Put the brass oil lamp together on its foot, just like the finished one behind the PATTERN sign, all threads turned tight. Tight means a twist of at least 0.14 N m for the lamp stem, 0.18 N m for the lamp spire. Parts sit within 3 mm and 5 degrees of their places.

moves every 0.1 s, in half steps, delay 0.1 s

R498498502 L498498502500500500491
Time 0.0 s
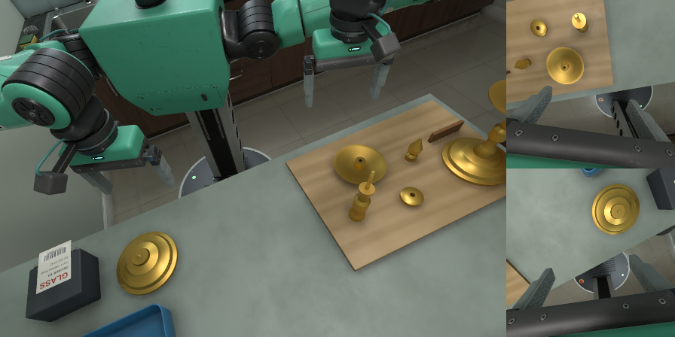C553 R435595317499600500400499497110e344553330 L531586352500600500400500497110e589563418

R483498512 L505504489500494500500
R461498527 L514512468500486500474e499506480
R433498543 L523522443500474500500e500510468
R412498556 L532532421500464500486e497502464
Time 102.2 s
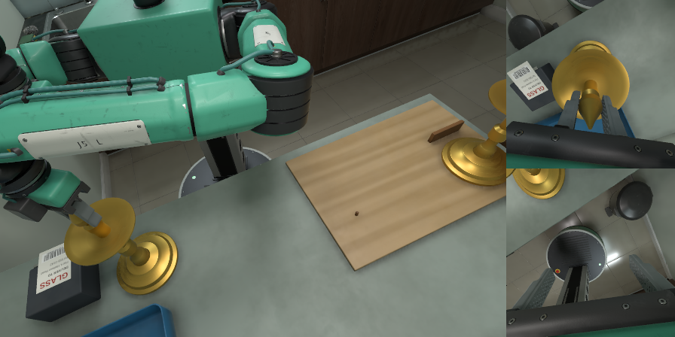C553 R381594354500600500400500497110e291560362 L412597302499600500594501465031e500560329

L502494500500574498500
L502494502500562500500
L502494502500538500500
hold
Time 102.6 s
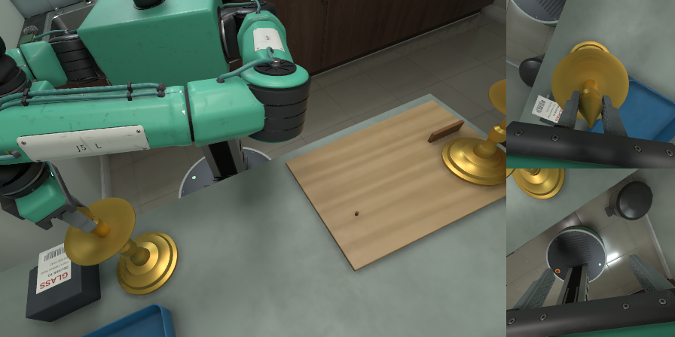C553 R381595353500600500400500497110e291560362 L412597302500600500562500422031e499562329

L502494502498506500500
hold
L502494502498504500517
hold
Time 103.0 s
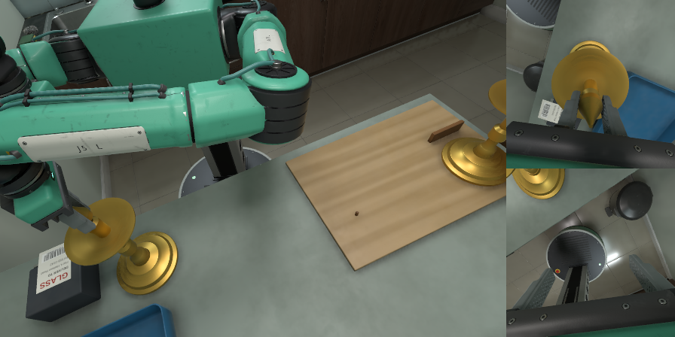C553 R381595353500600500400500497110e291560362 L412597302500600500558500418031e499563329

hold
hold
L500496502500500500500
L501478504
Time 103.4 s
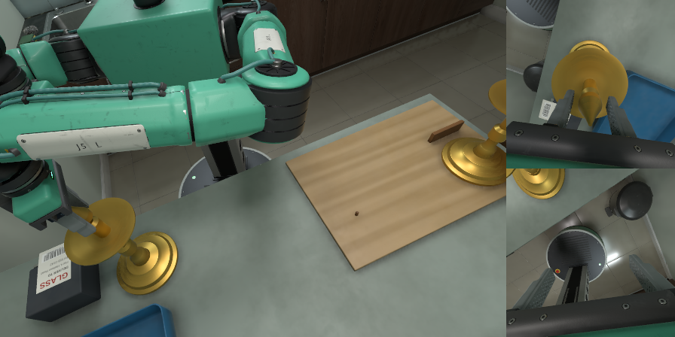C553 R381595353500600500400500497110e291560362 L412597301500600500556500417048e499562329

L503458504500498500500e491474505
L503442504500496500500e491464509
L503434504500494500500e487460510
L505430507e492444517
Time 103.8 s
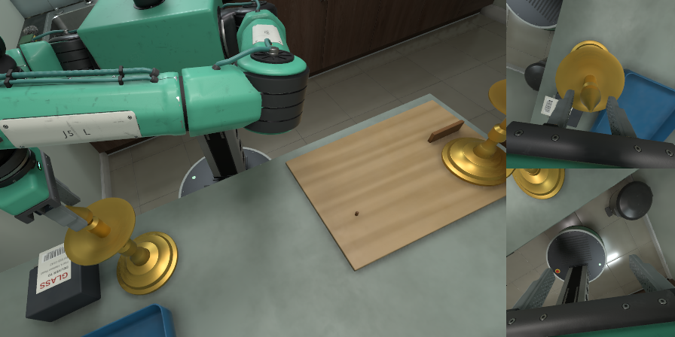C553 R381595353500600501400500497110e291560362 L412589302500600500558500418048e498557330

L510428515500496500514e499440522
L526436543500494500500e523456519
L542454571500492500520e547468518
L552476586500490500500e566460528
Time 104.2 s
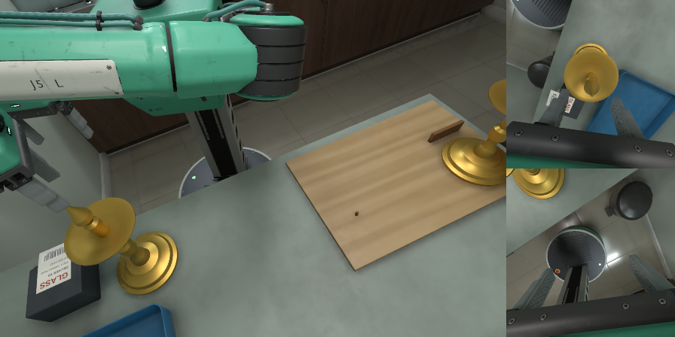C553 R381595353500600501400500497110e291560362 L414575306500600500561500420062e499546334

L552492588500490500506e566466530
L540498573500492500500e551482520
L527500553e534496510
L516502528502498500500e517500504
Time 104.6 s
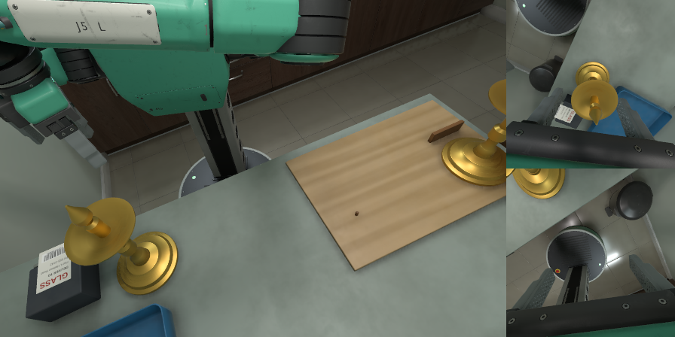C553 R381594354500600500400500497110e291560362 L424571322500600499566499425080e513539339

hold
hold
hold
hold
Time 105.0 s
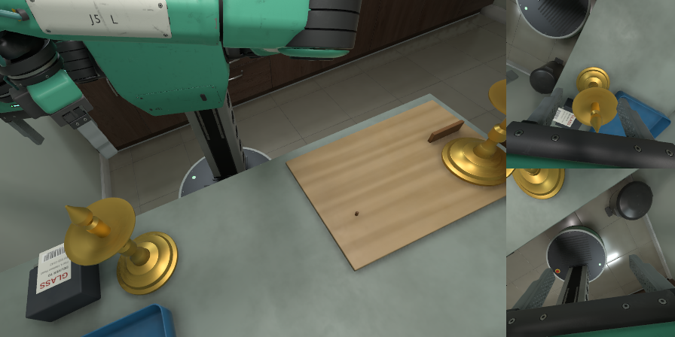C553 R381595353500600501400500497110e291560362 L426572325500600500566500425080e515539340

hold
L501498504
hold
hold
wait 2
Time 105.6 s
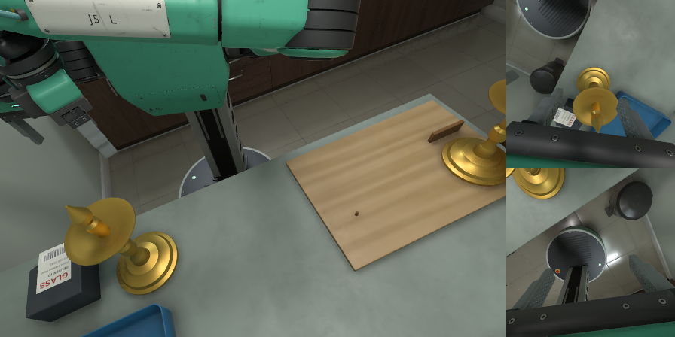C553 R381595353500600500400500497110e291560362 L425572326500600500566500425080e515539340

hold
hold
hold
hold
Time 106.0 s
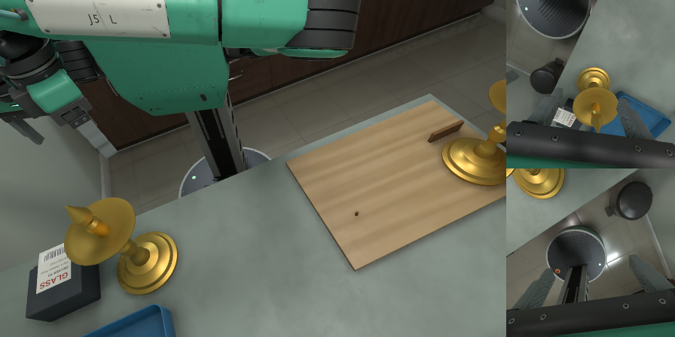C553 R381595353500600500400500497110e291560362 L425572326500600500566500425080e515539340

hold
hold
hold
hold
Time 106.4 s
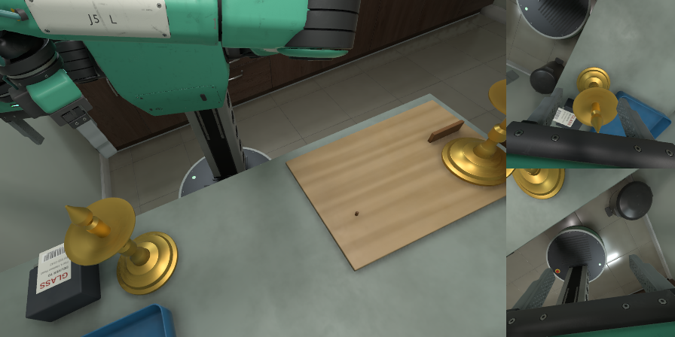C553 R381595353500600500400500497110e291560362 L425572326500600500566500425080e515539340

done
